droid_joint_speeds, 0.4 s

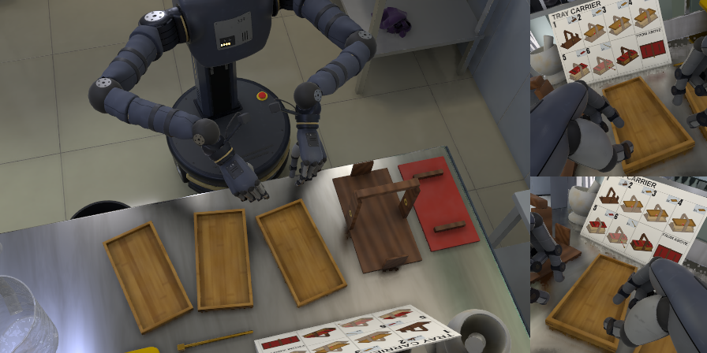R joints 110 45 -99 87 80 -42 57, 690 -153 981, 23 42 -88, 97 1 26, 9, tips 15 30 125, 15 64 125, 6 44 74, -10 40 66, -21 39 59. L joints 95 16 -76 78 54 -62 73, 689 -57 981, 23 -42 -88, -97 0 -26, 9, tips 15 -30 124, 15 -64 125, 6 -44 74, -10 -40 66, -21 -39 59. Torso joints 501. Base. Camera 1361 -468 2396, -44 21 -87, 41 91 1

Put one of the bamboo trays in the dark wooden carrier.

[0.03, -0.01, 0.00, -0.02, 0.04, -0.02, -0.02, 0.90, 0.000, 0.000, 0.000, 0.000, 0.000, 0.000, 0.000, 0.000, 0.000, 0.000, 0.000, 0.000, 0.000, 0.000, 0.000, 0.04, -0.01, -0.01, -0.03, 0.04, 0.00, -0.01, 0.90, 0.000, 0.000, 0.000, 0.000, 0.000, 0.000, 0.000, 0.000, 0.000, 0.000, 0.000, 0.000, 0.000, 0.000, 0.000, -0.073, 0.000, 0.000, 0.000]
